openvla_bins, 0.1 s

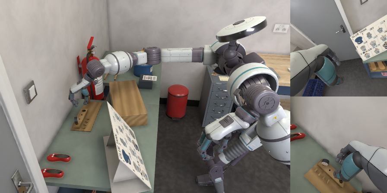R -404 40 1434, -1 83 56, -99 7 -13, 32, tips 21 32 153, 34 84 155, 9 84 155. L 245 198 833, -3 83 56, 94 -16 29, 40, tips 21 -27 153, 30 -88 155, 6 -88 154. Base. Camera 1006, 3 -83 -56

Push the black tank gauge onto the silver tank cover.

122 140 124 128 127 127 67 128 128 128 128 128 128 128 128 128 128 128 128 128 128 128 87 128 128 128 128 128 128 128 128 128 128 128 128
